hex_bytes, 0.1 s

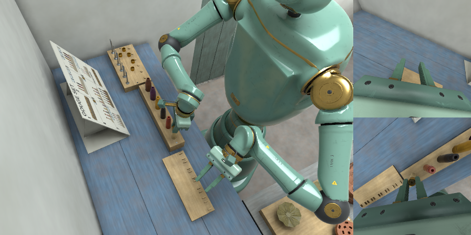R 50 920 520, -20 98 -3, -11 1 99, 18. L 142 849 272, -61 60 -52, -65 -1 76, 36. Base. Camera 1814, 5 85 52, 100 -6 0

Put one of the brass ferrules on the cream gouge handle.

7F6805819800800800FFB800800800800800800AC7800800800
